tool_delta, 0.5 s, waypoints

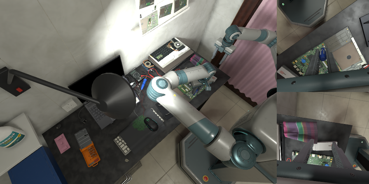R 545 983 785, 0 100 0, 64 0 -77, 60. L 347 1013 530, -1 100 0, -97 -1 -25, 19. Base. Camera 1131, -5 88 47, 100 5 0

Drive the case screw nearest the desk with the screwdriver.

R500500500 L500502504501500597481 B500500500
